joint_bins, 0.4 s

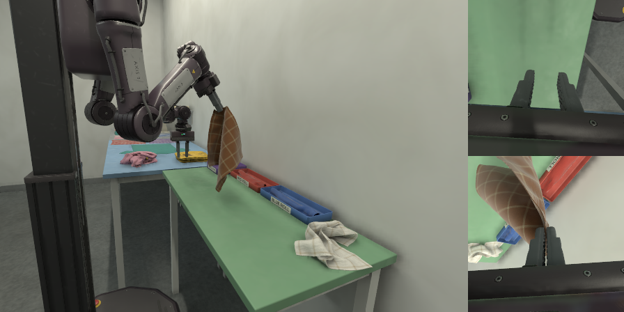R joints 4 -2 -34 129 -49 -112 -59, 406 -9 353, 55 1 -84, 58 72 39, 3. L joints -16 -8 22 112 -12 -93 -101, 342 316 112, 0 -1 -100, -100 0 0, 30. Torso joints 871. Base. Camera 69 -855 365, 42 88 -21, 91 -42 3

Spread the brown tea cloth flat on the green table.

133 121 117 113 124 123 113 0 133 128 135 124 127 127 123 69 128 128 128 128
